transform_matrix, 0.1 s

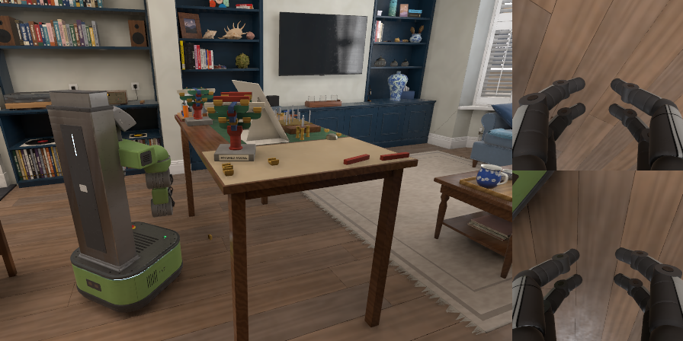R 440 117 328, 0 0 -100, 61 79 0, 43, tips 18 -29 147, 18 29 147, -18 29 146, -18 -29 147. L 480 574 399, 0 -1 -100, 27 96 0, 30, tips 18 23 146, 18 -23 146, -18 -23 147, -18 23 147. Base. Camera -972 -1237 1158, 85 41 -33, 43 -90 -1
right matrix: -0.792 0.610 -0.002 0.440 0.610 0.792 0.001 0.117 0.002 0.000 -1.000 0.328; gripper: 0.043; thumb: 0.018 -0.029 0.147; index: 0.018 0.029 0.147; middle: -0.018 0.029 0.146; ring: -0.018 -0.029 0.147
left matrix: -0.964 0.267 0.004 0.480 0.267 0.964 -0.005 0.574 -0.005 -0.004 -1.000 0.399; gripper: 0.030; thumb: 0.018 0.023 0.146; index: 0.018 -0.023 0.146; middle: -0.018 -0.023 0.147; ring: -0.018 0.023 0.147
base: 0.000 0.000 0.000

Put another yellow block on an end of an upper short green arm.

right matrix: -0.784 0.621 -0.003 0.451 0.621 0.784 0.000 0.100 0.002 -0.002 -1.000 0.307; middle: -0.018 0.029 0.147
left matrix: -0.964 0.267 0.004 0.480 0.267 0.964 -0.006 0.574 -0.005 -0.005 -1.000 0.399; thumb: 0.018 0.022 0.146; index: 0.018 -0.022 0.146
